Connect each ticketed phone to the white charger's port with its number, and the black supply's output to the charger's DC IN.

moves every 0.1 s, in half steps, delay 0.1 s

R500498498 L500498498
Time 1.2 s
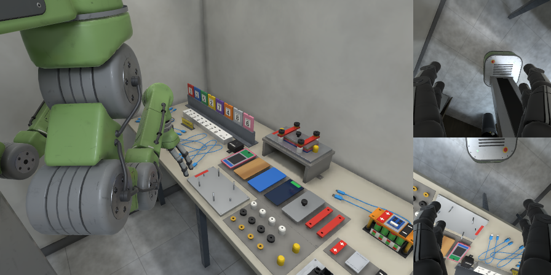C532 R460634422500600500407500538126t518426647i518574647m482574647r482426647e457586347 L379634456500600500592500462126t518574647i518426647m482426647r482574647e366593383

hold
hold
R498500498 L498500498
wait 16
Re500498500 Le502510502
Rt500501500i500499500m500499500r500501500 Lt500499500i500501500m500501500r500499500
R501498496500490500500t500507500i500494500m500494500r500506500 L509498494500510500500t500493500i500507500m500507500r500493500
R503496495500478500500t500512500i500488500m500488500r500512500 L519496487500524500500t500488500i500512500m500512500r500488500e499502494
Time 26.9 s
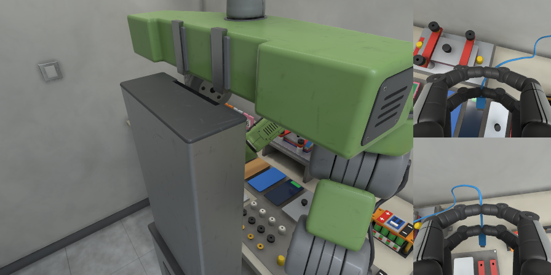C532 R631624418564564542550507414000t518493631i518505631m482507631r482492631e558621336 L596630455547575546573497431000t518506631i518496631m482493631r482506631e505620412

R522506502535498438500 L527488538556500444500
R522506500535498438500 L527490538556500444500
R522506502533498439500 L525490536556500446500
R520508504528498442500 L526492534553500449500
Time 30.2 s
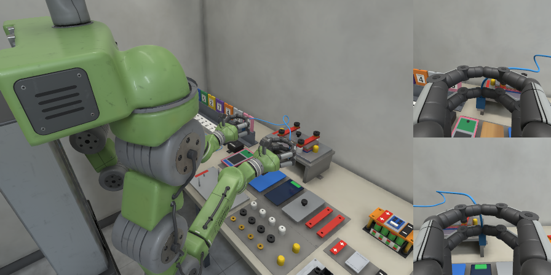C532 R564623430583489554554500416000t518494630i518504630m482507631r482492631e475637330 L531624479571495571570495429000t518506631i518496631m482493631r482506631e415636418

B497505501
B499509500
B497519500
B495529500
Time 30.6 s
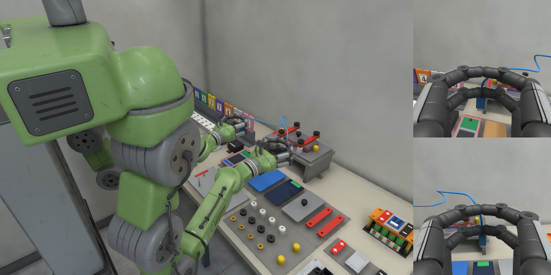C532 R563624431583489554554501416000t518494630i518504630m482507631r482492631e471637332 L530624480571495571570496429000t518506631i518496631m482493631r482506631e411636420

B493538500
B492545500
B491552500
B491557500
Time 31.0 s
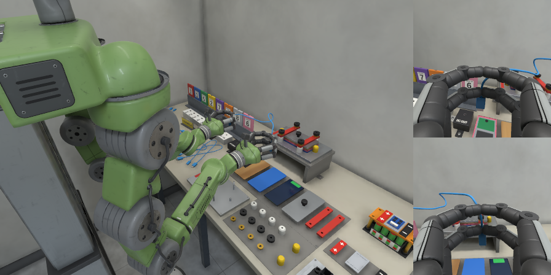C532 R551624444583489554555500416000t518494630i518504630m482507631r482492631e461637342 L518624492570495571571496429000t518506631i518496631m482493631r482506631e400636430

B490562500
B490565500
B489567500
B489568500
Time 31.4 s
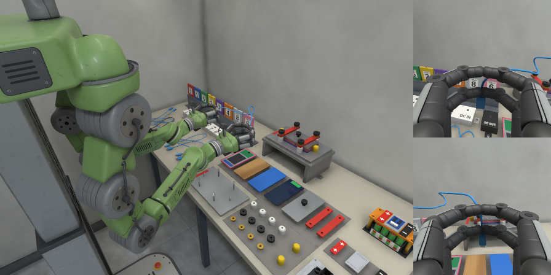C532 R534624463583489554555501416000t518494630i518504630m482507631r482492631e444637360 L501624511571495571571496429000t518506631i518496631m482493631r482506631e383636449

B489568500
B489566500
B490562500
B490557501
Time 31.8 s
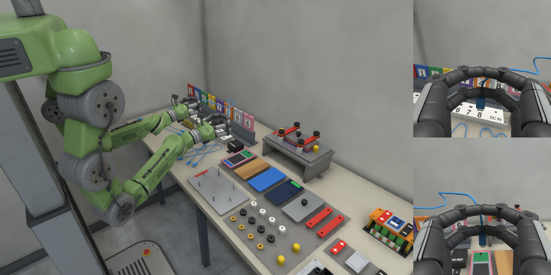C532 R514624483583489554555500416000t518494630i518504630m482507631r482492631e424637381 L481624532571495571571496429000t518506631i518496631m482493631r482506631e364636469

B492551501
B492545500
B494537500
B495529500
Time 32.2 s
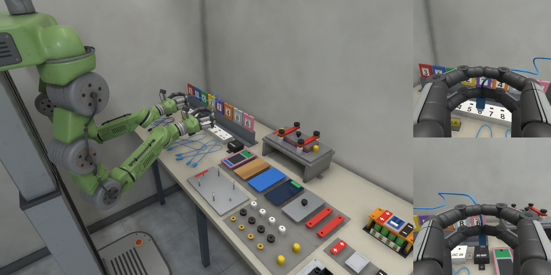C532 R499624499583489554555500416000t518494630i518504630m482507631r482492631e409637397 L466624547571495571571496429000t518506631i518496631m482493631r482506631e349636485

B497520500
B498511500
hold
hold
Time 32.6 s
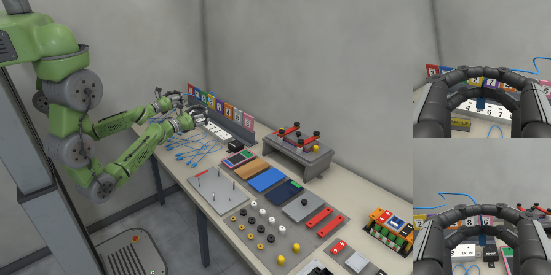C532 R494624504583489554555500416000t518494630i518504630m482507631r482492631e403637404 L461624553570495571571495429000t518506631i518496631m482493631r482506631e343636492

hold
hold
hold
hold
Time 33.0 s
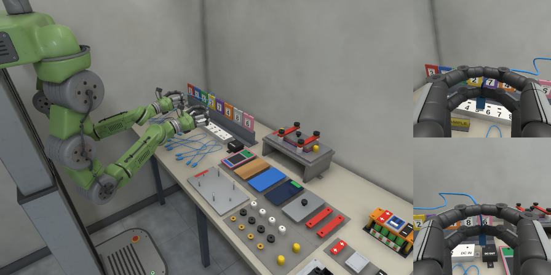C532 R495624503583489554555501416000t518494630i518504630m482507631r482492631e403637404 L462624552570495571571496429000t518506631i518496631m482493631r482506631e343636492

hold
R513498507 L513498507
R531498517 L532498515500500502500
R559500532500498498500 L559498532498498502500
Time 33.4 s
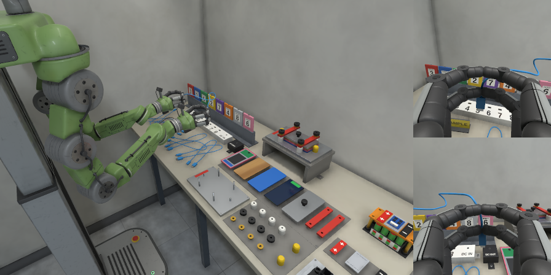C532 R496624505583489554555501416000t518494630i518504630m482507631r482492631e403637404 L463624553570495571571496429000t518506631i518496631m482493631r482506631e344636492

R581500545 L579502544497498504500
R597500556500496498500 L593506553497498504500
R604500562 L597514554497498504500
R605502564500496498500 L586534550497498504500
